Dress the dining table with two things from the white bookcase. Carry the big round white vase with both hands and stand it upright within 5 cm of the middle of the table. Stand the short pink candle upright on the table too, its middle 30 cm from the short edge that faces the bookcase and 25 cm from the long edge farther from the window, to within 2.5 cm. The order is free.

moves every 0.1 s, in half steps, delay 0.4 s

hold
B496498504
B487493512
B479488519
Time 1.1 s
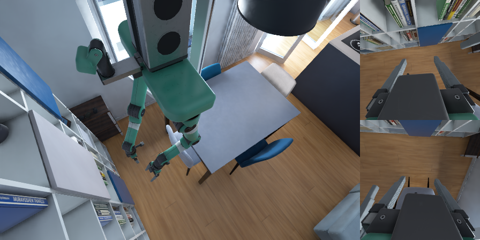C563 R430833342500600500451500587080e445728383 L457832309458588477451500587076e526742348

B480488519
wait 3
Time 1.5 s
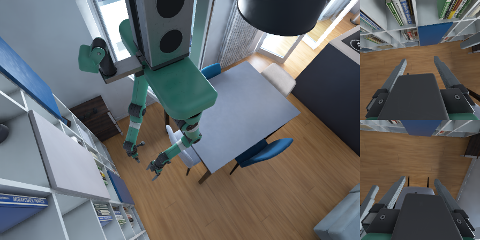C563 R433833344500600500449500586080e446728384 L460832312459588476450500586076e528742350

hold
hold
R494500500500502500500 L498498499500500500505
R461498506497510503500 L491492496499500502500
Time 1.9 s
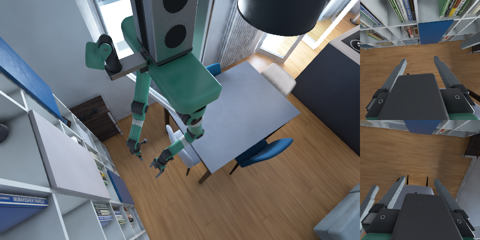C563 R436833346500600500447500585080e449728388 L464832315459588475447500585076e532742357

R420496510491520505497 L480482490498500504500
R379492520486530507500 L465468481496502505500
R353490526484538508500 L452456474494502508500
R340488532483542510496 L441444469494502510500
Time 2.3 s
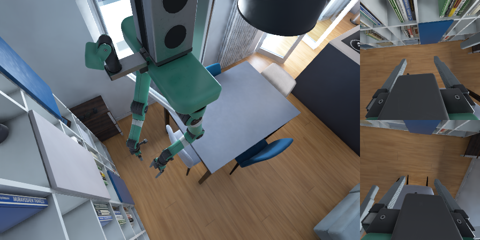C563 R436833347500600500448500585080e449728388 L464832315459588475447500585080e532742357

R336488541484542513496 L438438468494502510500
R338486552483540515500 L435432469493504512500
R338484563484540517500 L437430470493504512500
R343480572483540519500 L440430473493504512500
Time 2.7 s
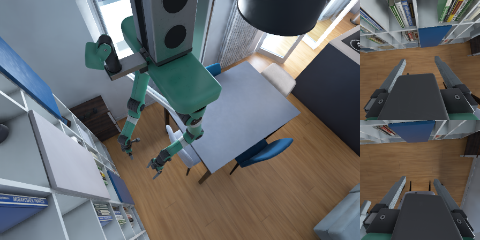C563 R417831349496600493462505592076e443730393 L459826312456586473448500585080e531742356

R346478580485538520496 L442428474493502512500
R351476588487538521500 L445426475493502512500
R357476597489536521500 L450428480494502510500
R362472605490536524500 L457438483494504508500
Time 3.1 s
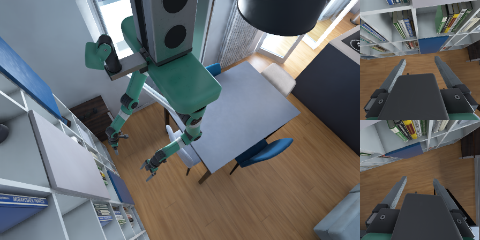C563 R392829358487598486483512598073e433730399 L449816307450582471450500586080e528743354

R368470612492534525496 L469454487495502507500
R373466619491534527500 L481472492496502505500
R378464623493532527500
R384460630495532528500
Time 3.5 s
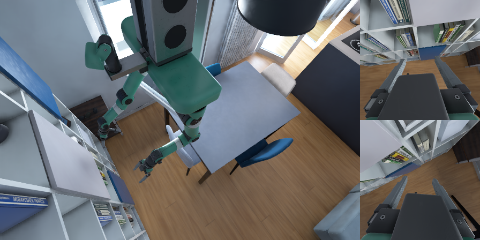C563 R368825371474595482502519598069e426729407 L440804303445577469451500587080e526743353

R392456633497530529495
R398452638499530530500
R404450640500528530497
R410446645502528533500
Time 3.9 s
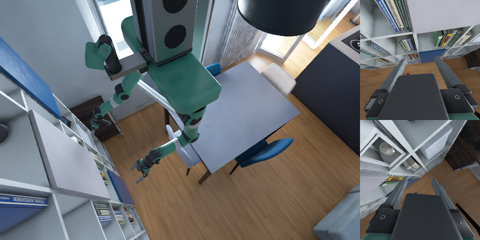C563 R348820390458589484516525596065e422729416 L437800302443576468452500588080e524743352

R416440647503526534497
R424434648505526535500
R430428649505524535497
R436422647509524536500
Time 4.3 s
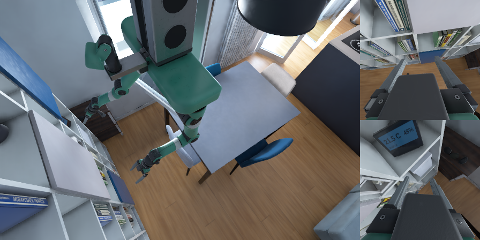C563 R332813412442581491527529592057e419729424 L437800302442575468452500588080e524743352

R441416649510522539497
R447410645512522539500
R452402644514520540496
R457392638517520542500
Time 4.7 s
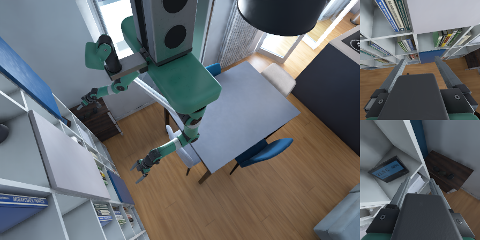C563 R320802435428569501534533588051e417728432 L437800302442575468452500588080e524743352

R462384634521518543496
R469374628523516544500
R474364621525514545496
R480354611527514546500
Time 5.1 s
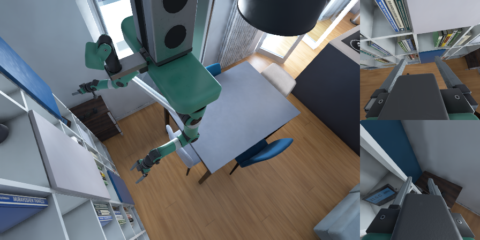C563 R311788458416552514536535586044e417728439 L437800302442575468452500588080e524743352

R484346597528512548495
R487336575530506549500
R487328549532498550495
R485328509532484550500
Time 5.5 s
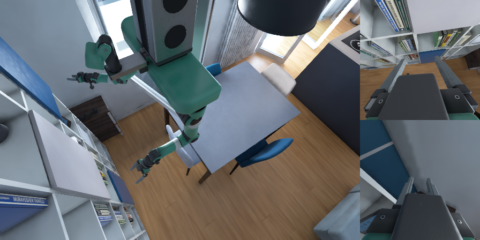C563 R306768478408528527536533587036e417727445 L437800302442575468452500588080e524743352

R483336473533472546495
R481354436532460539500
R481374410532452528495
R483404389530444517500
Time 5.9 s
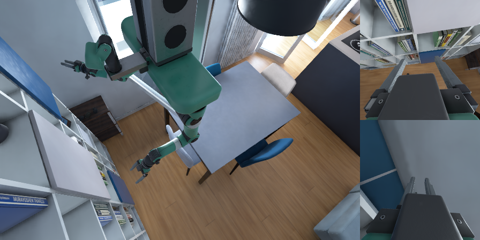C563 R303742489405498531530527591026e417726449 L437800302442575468452500588080e524743352

R487432380529442503496
R489464379528442490500
R493494385526444478497
R495522401525450465500
